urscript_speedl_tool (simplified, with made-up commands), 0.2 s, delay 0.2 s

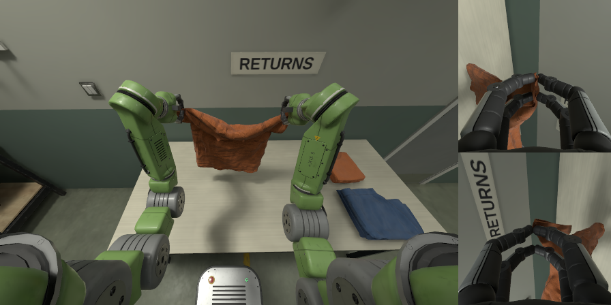R 218 327 489, 2 58 81, -1 81 -58, 0, tips 19 -8 144, 18 5 142, -18 4 142, -18 -5 142. L -196 325 498, 1 58 81, 2 -81 58, 0, tips 18 9 144, 18 -7 143, -18 -8 144, -18 9 144. Base. Head 0 49. Camera 887, 0 75 66, 100 0 0

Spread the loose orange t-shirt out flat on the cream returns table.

right: speedl(in_tool([-0.003, -0.001, 0.002, 0.00, 0.00, 0.00]), a=5)
right: rq_move(255)
right: set_thumb([0.000, 0.000, 0.000])
right: set_index([0.000, 0.000, 0.000])
right: set_middle([0.000, 0.000, 0.000])
right: set_ring([0.000, 0.000, 0.000])
left: speedl(in_tool([0.003, -0.001, 0.002, 0.00, 0.00, 0.00]), a=5)
left: rq_move(255)
left: set_thumb([0.000, 0.000, 0.000])
left: set_index([0.000, 0.000, 0.000])
left: set_middle([0.000, 0.000, 0.000])
left: set_ring([0.000, 0.000, 0.000])
set_base([-0.004, -0.155, -0.01])
set_head([0.00, 0.00])
